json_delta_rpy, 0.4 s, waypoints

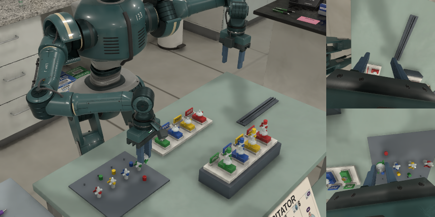R 505 -175 78, 1 0 -100, 32 -95 0, 25. L 340 344 187, 0 -1 -100, 98 19 0, 60. Base. Camera 1382 -754 946, -67 50 -55, 59 81 1

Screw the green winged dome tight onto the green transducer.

{"right": {"position": {"x": -27.2, "y": 42.9, "z": 0.0}, "rotation": {"roll": 0.3, "pitch": 0.3, "yaw": 39.4}, "grip": 0.14}, "base": {"forward": -0.2, "left": 0.1, "turn_left": 0.0}}
